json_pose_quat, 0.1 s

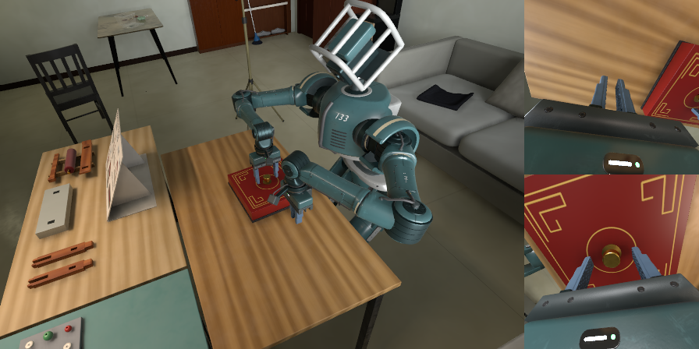R 353 -75 77, 0 1 -100, 100 5 0, 70. L 374 220 141, -1 -1 -100, 5 -100 1, 16. Base. Camera 674 811 858, -25 -73 -63, -92 38 -8
{"right": {"position": [0.353, -0.075, 0.077], "rotation": [0.004, -0.689, -0.725, -0.005], "gripper": 0.070}, "left": {"position": [0.374, 0.220, 0.141], "rotation": [0.006, 1.000, 0.023, -0.005], "gripper": 0.016}, "base": [0.000, 0.000, 0.000]}

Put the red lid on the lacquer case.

{"right": {"position": [0.353, -0.077, 0.111], "rotation": [0.004, -0.688, -0.725, -0.004], "gripper": 0.105}}
